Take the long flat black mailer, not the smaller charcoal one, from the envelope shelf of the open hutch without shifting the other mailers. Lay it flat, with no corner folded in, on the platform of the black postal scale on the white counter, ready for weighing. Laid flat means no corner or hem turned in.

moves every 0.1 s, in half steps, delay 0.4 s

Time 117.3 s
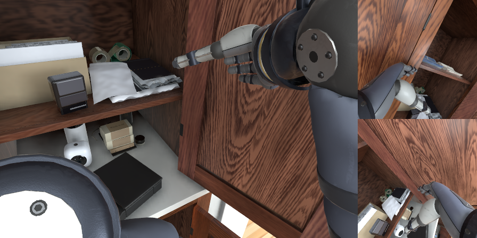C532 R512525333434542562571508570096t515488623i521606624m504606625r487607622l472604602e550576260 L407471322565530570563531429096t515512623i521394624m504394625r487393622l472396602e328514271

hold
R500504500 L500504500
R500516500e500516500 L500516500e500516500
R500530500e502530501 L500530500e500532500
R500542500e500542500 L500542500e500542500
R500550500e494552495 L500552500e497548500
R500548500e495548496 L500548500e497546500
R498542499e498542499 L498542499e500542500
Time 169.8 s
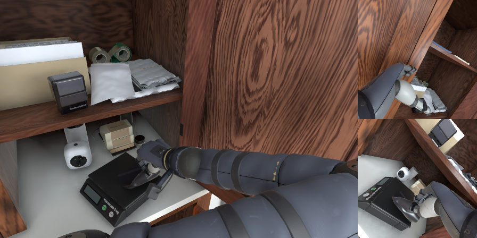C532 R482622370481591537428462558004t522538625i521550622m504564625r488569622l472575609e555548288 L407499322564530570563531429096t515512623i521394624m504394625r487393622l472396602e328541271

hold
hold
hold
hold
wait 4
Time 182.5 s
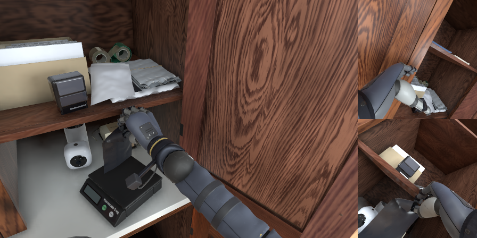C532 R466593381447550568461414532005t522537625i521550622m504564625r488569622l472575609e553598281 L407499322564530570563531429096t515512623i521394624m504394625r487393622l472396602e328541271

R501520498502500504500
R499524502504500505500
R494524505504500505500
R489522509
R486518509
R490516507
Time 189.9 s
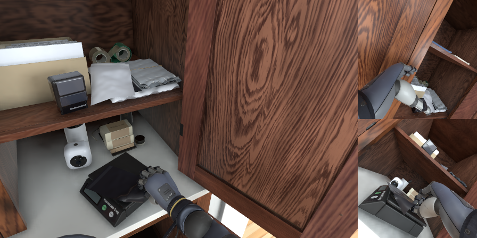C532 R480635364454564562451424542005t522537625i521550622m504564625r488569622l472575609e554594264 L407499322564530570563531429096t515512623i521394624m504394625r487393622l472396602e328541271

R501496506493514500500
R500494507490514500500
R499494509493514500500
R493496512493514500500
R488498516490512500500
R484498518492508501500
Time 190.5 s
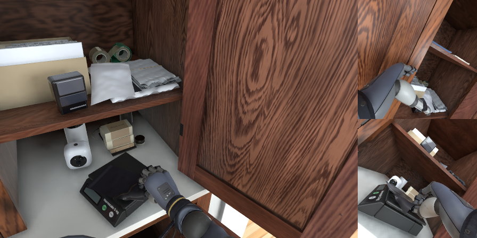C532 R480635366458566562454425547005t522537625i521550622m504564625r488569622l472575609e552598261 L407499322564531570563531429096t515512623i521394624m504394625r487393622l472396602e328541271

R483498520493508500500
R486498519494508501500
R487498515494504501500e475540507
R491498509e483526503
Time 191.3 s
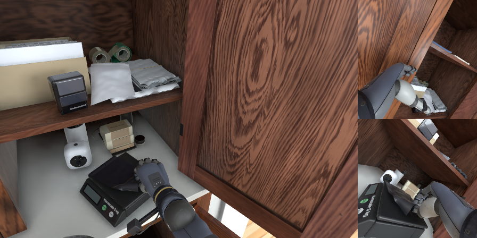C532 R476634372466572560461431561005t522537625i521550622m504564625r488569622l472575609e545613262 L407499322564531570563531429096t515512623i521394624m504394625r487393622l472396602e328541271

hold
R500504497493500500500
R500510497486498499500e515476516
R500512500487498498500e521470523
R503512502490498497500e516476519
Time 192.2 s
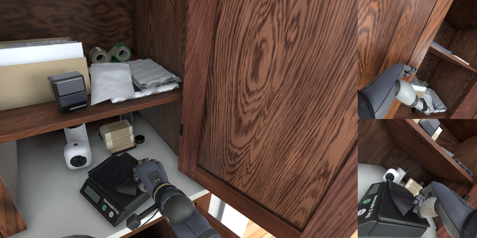C532 R476636372466577554460436566005t522537625i521550622m504564625r488569622l472575609e547610265 L407498322564530570563531429096t515512623i521394624m504394625r487393622l472396602e328541271

R510500507499500494500
R508500506501500496500
hold
hold
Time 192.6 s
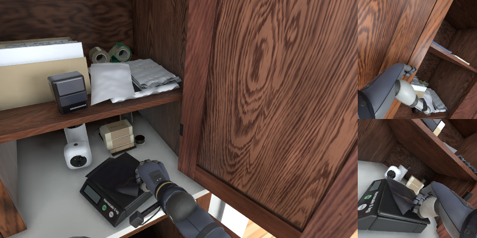C532 R478637373468580550458440568005t522537625i521550622m504564625r488569622l472575609e550605268 L407498322565530570563531429096t515512623i521394624m504394625r487393622l472396602e328541271

hold
hold
hold
Rt499500500i500505502m500503500r500503500l501505500
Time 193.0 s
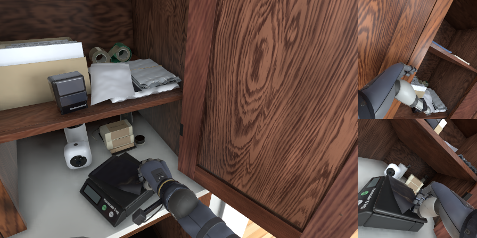C532 R479637374470581551456441568005t522537625i521550622m504564625r488569622l472575609e551604269 L407499322564530570563531429096t515512623i521394624m504394625r487393622l472396602e328541271

Ri500503501
Rr500503500
Ri499502500m500503499r500504500l500503500
Ri499502500l500503500
Ri499503500m500503499r500504500
Ri500503501m500504501r500504500l500502500
Ri500504501m500504501r500504500
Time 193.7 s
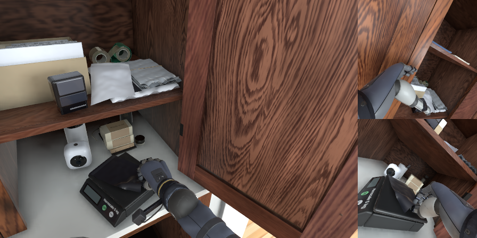C532 R479637374470581551456441568007t521537625i521553623m504566625r488572622l473579609e551604269 L407499322564530570563531429096t515512623i521394624m504394625r487393622l472396602e328541271

Ri500504501m500504501r500504500
Rm500503500r500504500
Ri500503501m500503500
Ri500503501m500503500
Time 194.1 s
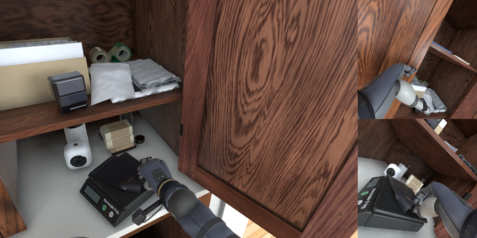C532 R479637374470581551456441568011t521537625i520556623m504571625r488577622l473582609e551604269 L407499322564530570563531429096t515512623i521394624m504394625r487393622l472396602e328541271

Ri500503501m500504500
R501500498i500503500
R517500490501498498500m500504500
R537500477501496498500i500502500
R551496468501494496500i500503501
R556488464502494494500i500504501
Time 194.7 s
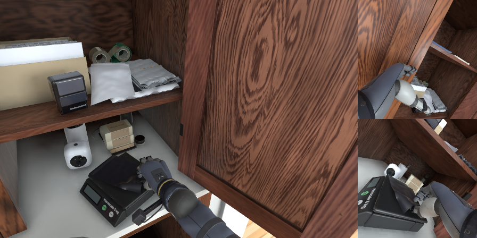C532 R479637374470581551456441568017t521537625i520562625m504576625r488581622l473583609e551604269 L407499322564530570563531429096t515512623i521394624m504394625r487393622l472396602e328541271

R552474466504492495500i500503500
R547460470505490494500i500502500
R535450476505490494500i500503500
R526442482505490496500i500503500
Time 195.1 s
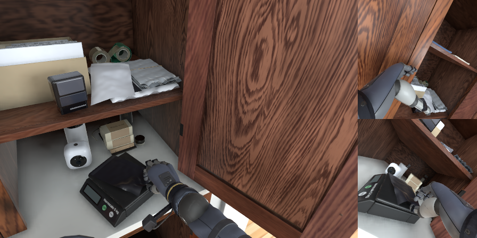C532 R486637370470581550453441566020t521537625i520565625m504580625r488581622l473583609e555592266 L407499322565530570563531429096t515512623i521394624m504394625r487393622l472396602e328541271

R518436486505492496500i500503500
R513434489504492495500i500503500
R508442493504492495500i500504500
R506454495502494497500i500504500
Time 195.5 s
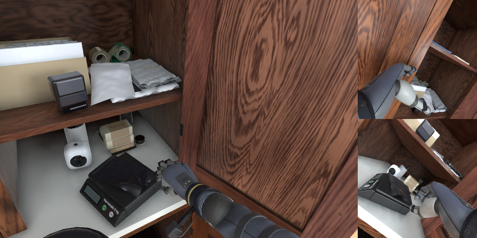C532 R496629363470581551446441561022t521537625i520568625m504580625r488581622l473583609e558568263 L407499322564530570563531429096t515512623i521394624m504394625r487393622l472396602e328541271

R504472498i501504500
Ri501504500
Ri500504500
Ri500504500
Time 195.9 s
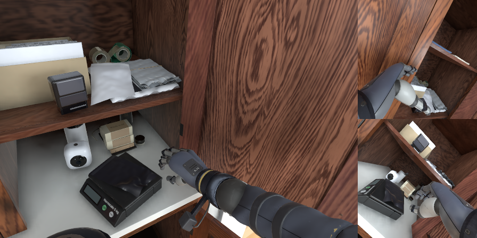C532 R499614360469580551440442555025t521537625i520573625m504580625r488581622l473583609e556548261 L407499322564530570563531429096t515512623i521394624m504394625r487393622l472396602e328541271

R501500498t497493500i500493500m500491500r500490500l500490500
R504490491t494478499i501500500m500499500r500498500l500498500
R507476483t494471499i500509500m500509500r500508500l500509500
R511466478t496469499i500520500m500518500r500519500l500519497
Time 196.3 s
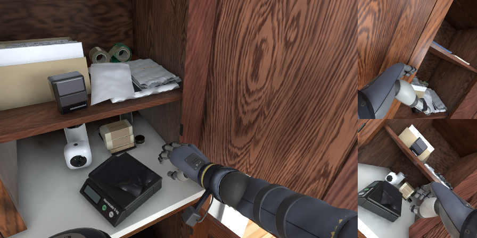C532 R500612360469580551440442554027t521537625i521578625m504580625r488581622l473583609e555547261 L407499322564530570563531429096t515512623i521394624m504394625r487393622l472396602e328541271

R512466477m500515500
R513470479
R509474484
R506484492
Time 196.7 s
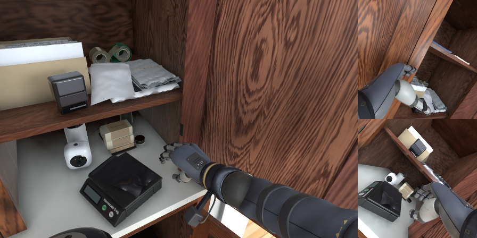C532 R501608358469580551440442554053t516515625i521582626m504582626r488583622l472586610e553541257 L407499322564531570563531429096t515512623i521394624m504394625r487393622l472396602e328541271

R502494497
hold
hold
hold
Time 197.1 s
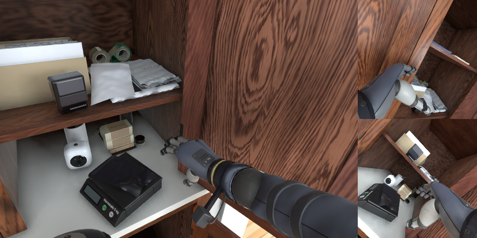C532 R503602354469580551440442554079t515499624i521594626m504594626r488594622l473594607e550536253 L407499322564530570563531429096t515512623i521394624m504394625r487393622l472396602e328541271

hold
hold
hold
hold
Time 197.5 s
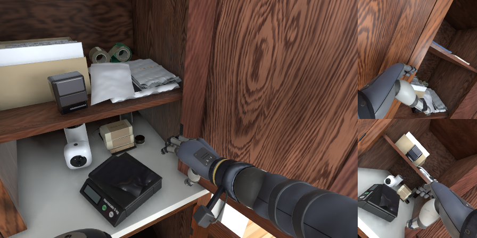C532 R504602354469580551440442554080t515499624i521594626m504594626r488594622l473594607e550535253 L407499322564530570563531429096t515512623i521394624m504394625r487393622l472396602e328541271

hold
hold
hold
hold
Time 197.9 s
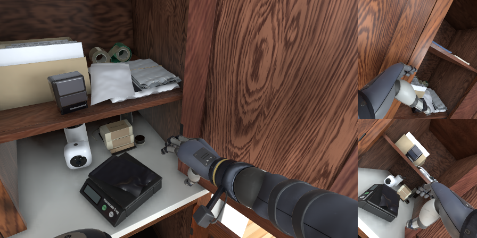C532 R504602354469580551440442554080t515499624i521594626m504594626r488594622l473594607e550535253 L407499322564530570563531429096t515512623i521394624m504394625r487393622l472396602e328541271

done
